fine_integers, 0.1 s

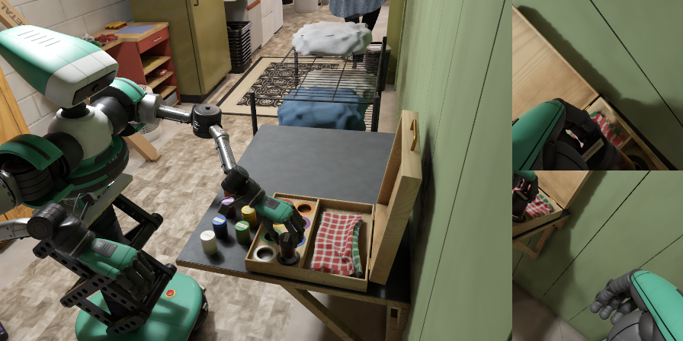R 426 -373 201, 14 2 -99, 99 10 14, 35, tips 15 22 124, 21 71 125, 4 72 125, -13 72 122, -27 73 109. L 684 -69 89, 31 -6 -95, -92 23 -32, 39, tips 14 -14 124, 21 -69 125, 4 -68 125, -12 -63 122, -28 -66 110. Base. Camera 881 -825 837, -28 79 -55, 96 28 -8
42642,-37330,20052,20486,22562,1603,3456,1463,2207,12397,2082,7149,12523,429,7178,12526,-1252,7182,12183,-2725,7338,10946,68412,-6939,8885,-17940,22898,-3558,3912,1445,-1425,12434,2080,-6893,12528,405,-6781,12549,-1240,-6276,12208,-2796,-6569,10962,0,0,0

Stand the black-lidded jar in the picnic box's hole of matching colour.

42614,-37349,20032,20489,22562,1607,3461,1475,2186,12399,2078,7163,12520,432,7182,12523,-1247,7119,12178,-2716,7296,10945,68335,-7052,8343,-17925,22907,-3571,2409,1502,-2817,12240,2036,-6085,12354,381,-6400,12443,-1240,-6262,12205,-2793,-6554,10959,-8,-10,1
